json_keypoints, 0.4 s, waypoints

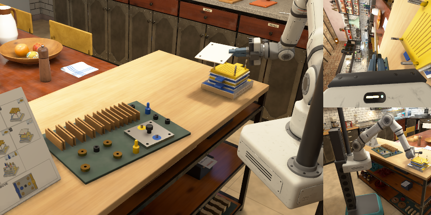R 647 -59 200, 54 83 -17, 8 -25 -97, 3. Base. Camera -692 854 775, 80 -36 -48, -38 -92 5
{"arm": {"points": [582.3, -158.5, 220.7, 645.9, -56.5, 211.3, 647.6, -62.2, 189.1]}, "base": [0.0, 0.0, 0.000]}

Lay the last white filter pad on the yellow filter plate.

{"arm": {"points": [604.4, -249.3, 185.7, 664.7, -145.1, 185.9, 664.5, -146.9, 166.0]}}
